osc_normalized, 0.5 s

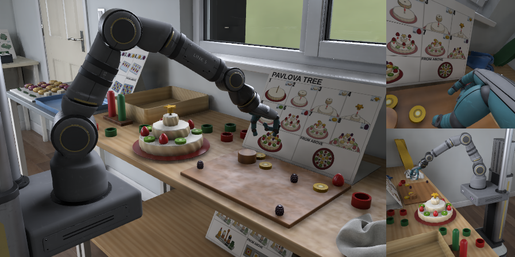R 560 -178 140, 25 23 -94, 66 -75 -1, 28, tips 13 12 105, 13 67 105, 6 37 62. Base. Camera -300 -832 515, 63 71 -32, 75 -67 -1

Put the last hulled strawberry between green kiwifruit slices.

[0.205, -0.695, -0.150, 0.066, -0.137, -0.492, 0.32, 0.000, 0.000, 0.000, 0.000, 0.000, 0.000, 0.000, 0.000, 0.000, 0.000, 0.000, 0.000]
